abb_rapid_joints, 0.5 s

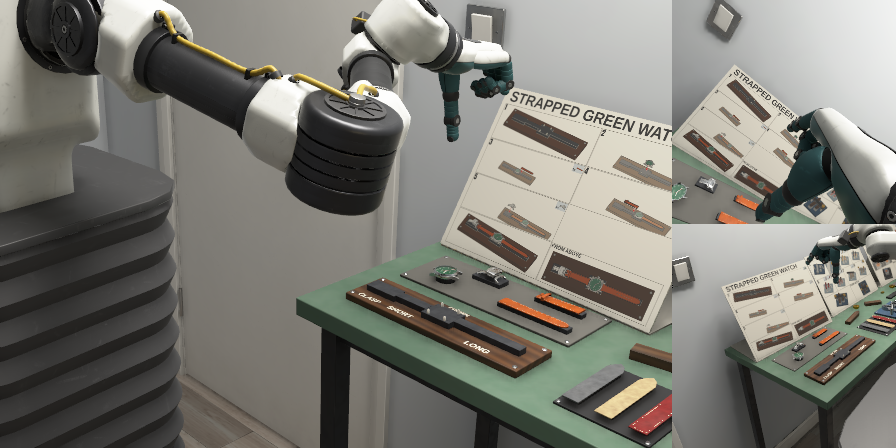R joints -4 77 132 28 -57 59, 482 -371 311, 40 -5 -92, 91 -9 40, 72, tips 15 -12 123, 15 106 124, 6 43 75, -10 40 66, -22 39 60. Torso joints 415. Base. Camera -590 -1049 631, 70 61 -37, 66 -75 2
MoveAbsJ [-3.5,76.9,131.6,28.5,-56.8,58.9], vmax, fine, tool0;
g_MoveTo 71.7;
Set_thumb [15.1,-12.3,123.0];
Set_index [15.4,105.5,123.8];
Set_middle [6.3,43.2,74.8];
Set_ring [-9.9,39.9,65.9];
Set_little [-21.8,39.0,59.7];
Set_torso [414.7];
Set_base [0.0,0.0,0.0];

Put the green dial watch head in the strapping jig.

MoveAbsJ [3.5,55.5,129.1,26.4,-70.2,41.0], vmax, fine, tool0;
g_MoveTo 71.1;
Set_thumb [14.9,-12.0,123.1];
Set_index [15.6,105.6,124.2];
Set_middle [6.4,43.2,74.6];
Set_ring [-10.0,39.9,65.6];
Set_little [-21.5,39.0,60.4];
Set_base [0.0,-0.1,0.0];
